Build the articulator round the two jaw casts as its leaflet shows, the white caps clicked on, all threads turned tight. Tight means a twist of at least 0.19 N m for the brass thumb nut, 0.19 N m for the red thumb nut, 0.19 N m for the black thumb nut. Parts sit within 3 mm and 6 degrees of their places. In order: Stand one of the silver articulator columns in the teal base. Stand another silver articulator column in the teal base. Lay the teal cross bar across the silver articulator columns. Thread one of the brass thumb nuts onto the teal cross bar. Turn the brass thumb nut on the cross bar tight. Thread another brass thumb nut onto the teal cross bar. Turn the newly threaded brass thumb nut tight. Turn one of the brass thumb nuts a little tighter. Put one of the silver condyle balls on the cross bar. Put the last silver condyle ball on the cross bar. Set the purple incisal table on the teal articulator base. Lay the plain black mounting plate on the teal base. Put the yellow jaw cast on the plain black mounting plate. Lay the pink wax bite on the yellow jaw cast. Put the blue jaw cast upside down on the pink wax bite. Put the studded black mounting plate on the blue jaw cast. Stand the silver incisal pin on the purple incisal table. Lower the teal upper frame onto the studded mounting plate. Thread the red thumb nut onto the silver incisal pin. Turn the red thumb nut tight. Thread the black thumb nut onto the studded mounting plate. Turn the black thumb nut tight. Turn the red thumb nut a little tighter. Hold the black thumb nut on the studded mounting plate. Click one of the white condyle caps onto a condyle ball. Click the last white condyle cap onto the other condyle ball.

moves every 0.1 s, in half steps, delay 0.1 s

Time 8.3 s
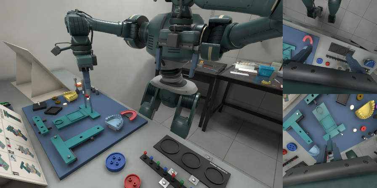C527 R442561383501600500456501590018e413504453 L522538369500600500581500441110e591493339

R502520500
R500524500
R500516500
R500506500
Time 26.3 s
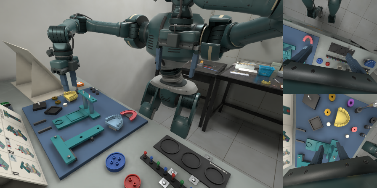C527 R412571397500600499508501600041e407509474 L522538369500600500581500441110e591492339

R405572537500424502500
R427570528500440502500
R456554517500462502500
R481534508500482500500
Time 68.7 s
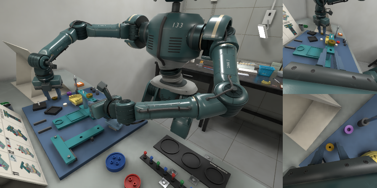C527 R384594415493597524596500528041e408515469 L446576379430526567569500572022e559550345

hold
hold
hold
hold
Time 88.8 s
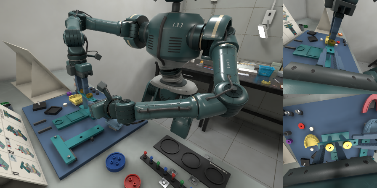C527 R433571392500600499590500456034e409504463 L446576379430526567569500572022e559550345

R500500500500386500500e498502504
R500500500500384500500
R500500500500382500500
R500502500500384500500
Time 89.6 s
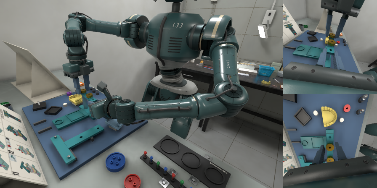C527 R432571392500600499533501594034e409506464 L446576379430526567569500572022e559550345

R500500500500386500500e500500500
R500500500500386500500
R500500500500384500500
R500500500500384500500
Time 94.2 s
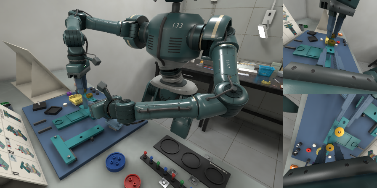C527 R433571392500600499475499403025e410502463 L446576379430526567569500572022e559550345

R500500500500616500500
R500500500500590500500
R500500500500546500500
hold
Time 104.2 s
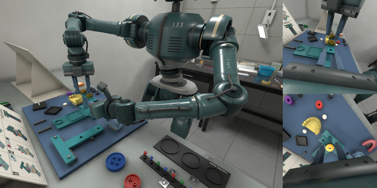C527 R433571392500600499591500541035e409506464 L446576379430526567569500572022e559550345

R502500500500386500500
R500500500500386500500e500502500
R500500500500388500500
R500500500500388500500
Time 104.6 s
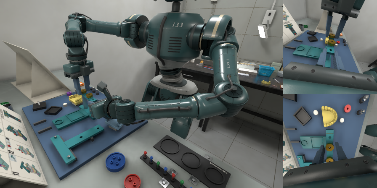C527 R433572392500600499532501595035e409506464 L446576379430526567569500572022e559550345

R500500500500386500500
R500500500500412500500
R500500500500456500500
hold
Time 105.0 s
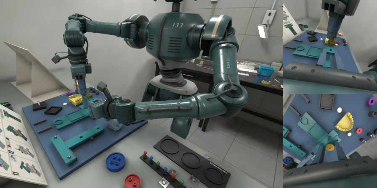C527 R433571392500600499465501594035e409508464 L446576379430526567569500572022e559550345

hold
R500500500500500500465
hold
hold
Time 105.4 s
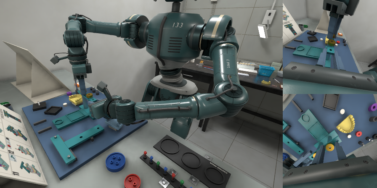C527 R433571392500600499463501593028e409508464 L446576379430526567569500572022e559550345

hold
R500500500500508500500e500492502
R500500500500546500500e502490498
R500500500500588500500
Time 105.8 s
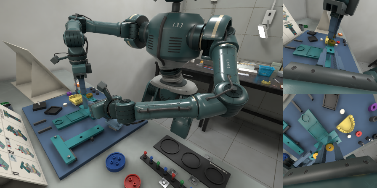C527 R433571392500600499468501595024e409507464 L446576379430526567569500572022e559550345

R500500500500608500500
R500500500500610500500
R500500500500612500500e502492498
R500500500500614500500
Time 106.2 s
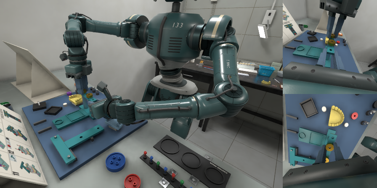C527 R433571392500600499543501590024e409506464 L446576379430526567569500572022e559550345

R500500500500614500500
R500500500500614498500
R500500502500612498500e500494502
R500500502500614498500
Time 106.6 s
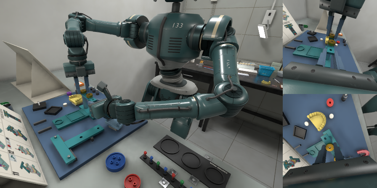C527 R433572392500600499595500530024e409505464 L446576379430526567569500572022e559550345

R500500502502614500500
R500500502502614500500
R502500502500614500500e502492498
R502500502500614500500
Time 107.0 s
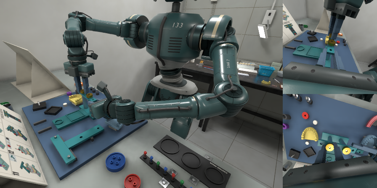C527 R432572392500600499588500452024e409504463 L446576379430526567569500572022e559550345

R502500500500614498500
R500500500500616498500e502492498
R500500500500616500500
R500500500500614500500
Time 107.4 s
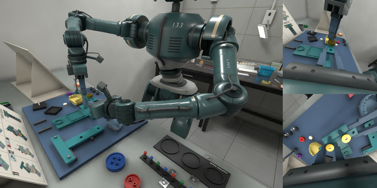C527 R433572392500600499524499403025e410503463 L446576379431526567570500572022e558550345

R500500500500614500500
R500500500500616498500e502492500
R500500500500614498500
R500500500500606500500
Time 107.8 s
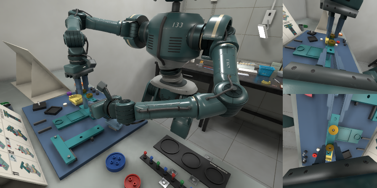C527 R433572392500600499446499416025e410502463 L446576379431526567570500572022e559550345

R500500500502570500500
hold
R500500500500504500500
hold
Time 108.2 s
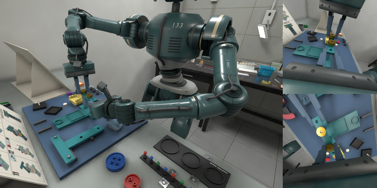C527 R433572392500600499417500444024e410501463 L446576379431526567570500572022e559550345

hold
R500500500500500500510 L500500500500498500510
L500500500500498500504
hold
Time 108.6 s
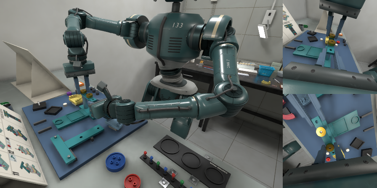C527 R433572392500600499417500445034e410501463 L446576379430526567569500572027e559550345

hold
R500500500500492500500
R500500500500450500500
R500500500500408500500e500500500
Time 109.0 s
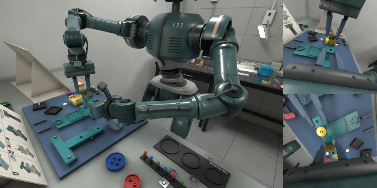C527 R433572392500600499425500433034e410502463 L446576379430526567569500572026e559550345

R500500500500386500500
R500498500500380500500
R500500500500380500500
R498500500498380500500
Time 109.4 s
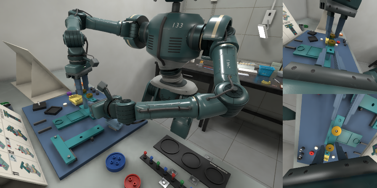C527 R433571392500600500500500400034e410503463 L446576379430526567569500572026e559550345

R500500500498380500500e498502504
R500500500500380500500
R500500500500380500500
R500500500500380500500
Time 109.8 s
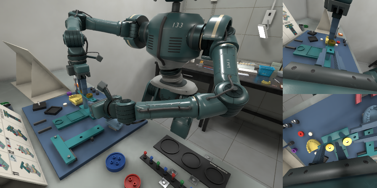C527 R433571392500600499577499436034e409504463 L446576379430526566569500572026e559550345

R500500500500380500500e500500500
R500500500498388500500
R500500500498428500500
R500500500500472500500
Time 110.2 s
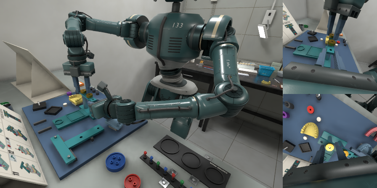C527 R433572392500600499600500503034e409505464 L446576379430526567569500572026e559550345

R500500500
hold
L500500500500500500474
hold
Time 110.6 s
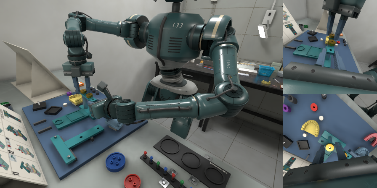C527 R433572392500600499600500506034e409505464 L446576379430526567569500572023e559550345

hold
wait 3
R500500500500500500466
hold
hold
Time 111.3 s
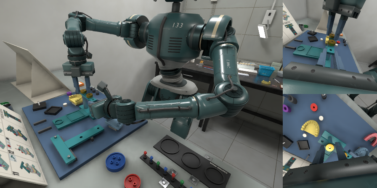C527 R433572392500600499600500506029e409505464 L446576379430526567569500572022e559550345

hold
hold
hold
R500500500500526500500
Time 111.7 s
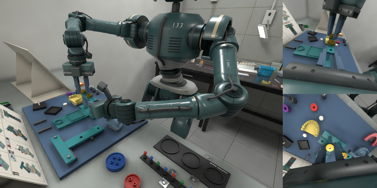C527 R433572392500600499600500506025e409505464 L446576379430526567569500572022e559550345

R500500500500572500500
R500500500500606500500
R500500500500618500500e502492498
R500500500500622500500
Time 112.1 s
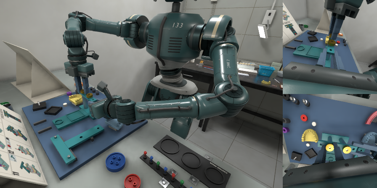C527 R433572392500600499583499444024e409504464 L446576379430526566569500572022e559550345

R500500500500624500500
R500500500500622500500
R500500500500622500500e502492498
R500500500500624498500
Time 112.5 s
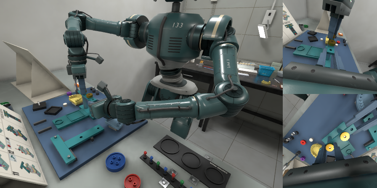C527 R432572392500600499511499401026e410503463 L446576379430526566569500572022e559550345

R500500500500624498500
R500500500500622500500e504488496
R500500500502622500500
R500500500500596500500
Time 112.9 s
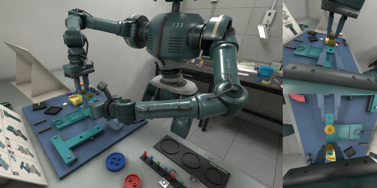C527 R433572392500600499430499428025e410501463 L446576379430526566569500572022e559550345

R500500500500550500500
hold
hold
R500500500500502498512
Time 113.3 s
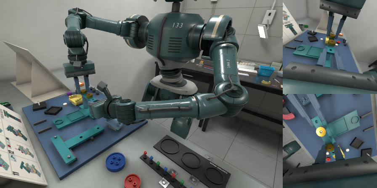C527 R433572392500600499417499445024e410501463 L446576379430526566569500572022e559550345

hold
R500500500500500500500
hold
R500496500
R500482500500498500500
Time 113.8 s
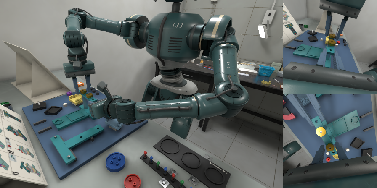C527 R433572392500600499416500445036e410501463 L446576379430526566569500572022e559550345

R502470498500488500500
R506468495500456500500
R509474489500424500500
R513480487500402500500e505492487
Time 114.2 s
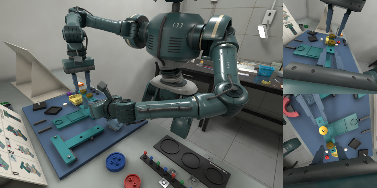C527 R433566392500600499430499429036e410500463 L446576379430526566569500572022e559550345

R515486486500394500500
R513492487500392502500
R513496489500392502500
R515496486500390500500
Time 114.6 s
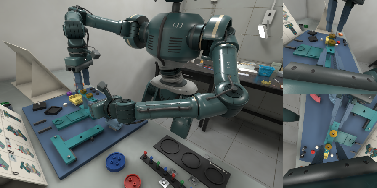C527 R436563389499600499499499400036e411500459 L446576379430526566569500572022e559550345

R515498486500390500500
R513500489500392500500e503504488
R513502489500390500500e504502485
R513504487500390500500e504506483
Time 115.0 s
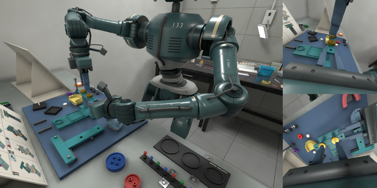C527 R439563386500600499570500429036e412501456 L446576379430526566569500572022e559550345

R513508487500392500500e504508483
R513518489500398500500
R511526491500410500500
R507534493500444500500
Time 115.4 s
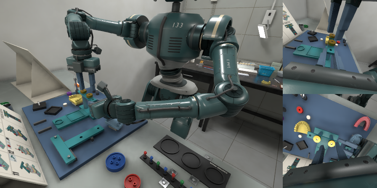C527 R442566384500600500600500497036e413504453 L446576379430526566569500572022e559550345

R502536498500478500500
R500526500
hold
hold
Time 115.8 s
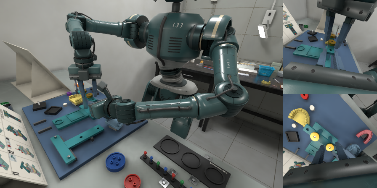C527 R442572383500600500599500514036e413506452 L446576379430526566569500572022e559550345

hold
R500500500500500500464
hold
hold
hold
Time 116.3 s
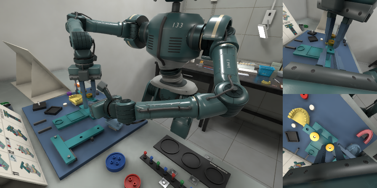C527 R442572383500600500599500514025e413506452 L446576379430526566569500572022e559550345

hold
hold
R500500500500526500500
R500500500500572500500
R500500500500608500500
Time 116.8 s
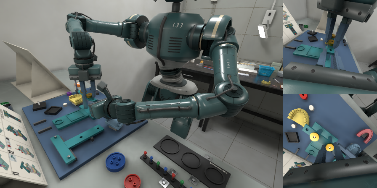C527 R442572383500600500600500501025e413506452 L446576379430526567569500572022e559550345

R500500500500620500500e500490502
R500500500498622500500
R500500500500622500500
R500498500500620500500
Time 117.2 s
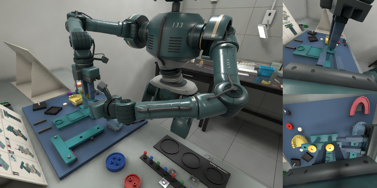C527 R442572383500600499566499425024e413505452 L446576379430526567569500572022e559550345

R500498500500620500500e502490500
R502498500500622500500
R502498500500624500500
R500498500500624500500
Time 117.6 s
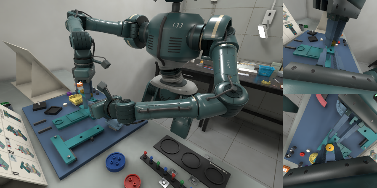C527 R442572383500600499487499401025e413503451 L446576379430526567569500572022e559550345

R500500500500622500500e502488500
R500500500500596500500
R500500500500550500500
hold
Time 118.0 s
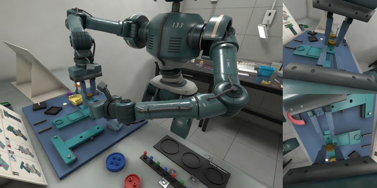C527 R442572383500600499423499436025e414502451 L446576379430526567569500572022e559550345

hold
R500500500500500500511 L500500500500500500519
hold
hold
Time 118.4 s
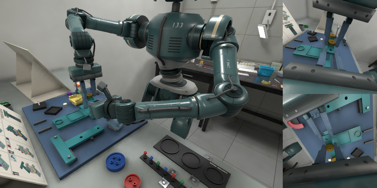C527 R442572383500600499421499438034e414502451 L446576379430526567569500572028e559550345

L500500500
R500498500 L502498498
R500482500 L513496489
R499464508500498500500 L529490473
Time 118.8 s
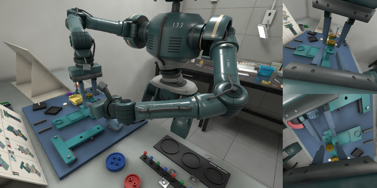C527 R442571383500600499421500438036e414501451 L446575379430526567569500572041e560550344

R493456543500488500500 L555480450
R485462582500476500500 L577470431498500496500
R480488611500470500500 L594466425491498489500
R480518625500466500500 L602462424486496483500
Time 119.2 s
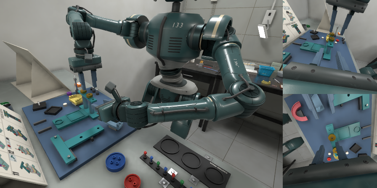C527 R440563395500600499429499430036e410499467 L459571367430528566569500573041e574544340

R480542627500464500500 L607462426481494478500e596422479
R480554625502464500500 L607460428481492476500e591418488
R481562617502466500500 L611460427479492474500
R485566602502470500500 L613460427479492472500
